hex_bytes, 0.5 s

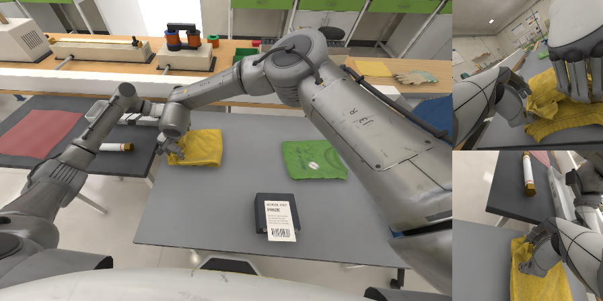R -196 571 410, 21 98 -2, -80 19 56, 40, tips 14 22 134, 25 78 135, 7 78 135, -11 78 131. L -196 571 545, 38 93 -5, -91 36 -20, 41, tips 14 -22 134, 25 -78 135, 6 -79 135, -11 -78 132. Base. Head 6 53. Camera 617, 0 80 60, 100 0 0

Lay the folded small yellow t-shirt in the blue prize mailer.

8158367C9800800800A2980080D8018008008008008008008008008007F68257BB800800800A1E8037F37FF800800800800800800800800800800800800800800
